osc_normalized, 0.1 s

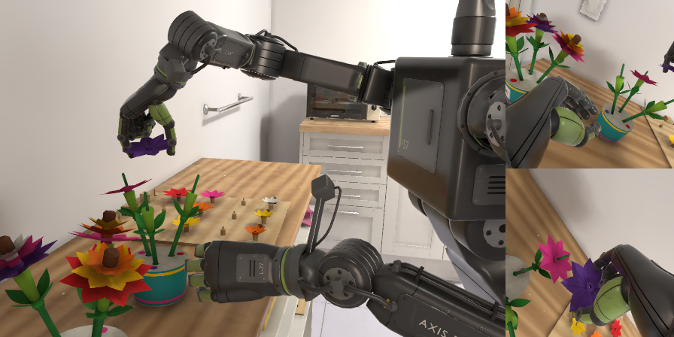R 566 -82 246, -11 -25 -96, 99 -9 -9, 38, tips 15 10 125, 15 81 125, 6 44 71, -10 41 63, -21 39 57. L 448 142 130, 30 -87 -40, -95 -25 -16, 11, tips 15 -34 124, 21 -60 125, 4 -60 125, -12 -60 122, -28 -62 109. Base. Camera 442 786 419, -7 -97 -23, -100 7 1

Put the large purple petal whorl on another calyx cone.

[-0.006, 0.133, 0.022, -0.010, 0.017, 0.114, 0.28, 0.000, 0.000, 0.000, 0.000, 0.000, 0.000, 0.000, 0.000, 0.000, 0.000, 0.000, 0.000, 0.000, 0.000, 0.000, 0.000, 0.000, 0.000, 0.000, 0.000, 0.000, 0.77, 0.000, 0.000, 0.000, 0.000, 0.000, 0.000, 0.000, 0.000, 0.000, 0.000, 0.000, 0.000, 0.000, 0.000, 0.000, 0.000, 0.000, 0.000]
